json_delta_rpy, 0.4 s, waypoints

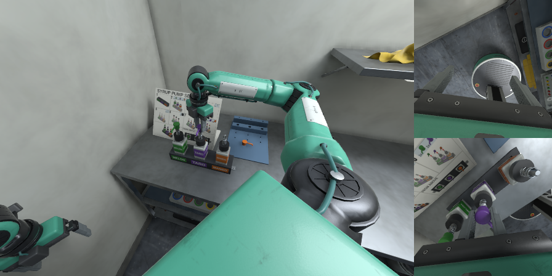R 499 -329 243, 0 0 -100, -100 -8 0, 28. L 436 232 119, 0 0 -100, 0 -100 0, 110. Base. Head -40 44. Camera 118 -53 635, 55 -46 -70, -64 -77 0

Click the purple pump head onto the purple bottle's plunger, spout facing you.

{"right": {"position": {"x": -0.6, "y": -0.3, "z": -7.5}, "rotation": {"roll": -0.1, "pitch": 0.0, "yaw": 0.0}, "grip": 0.16}, "left": {"position": {"x": -0.2, "y": 0.0, "z": 0.0}}, "base": {"forward": 0.0, "left": 0.1, "turn_left": 0.0}}
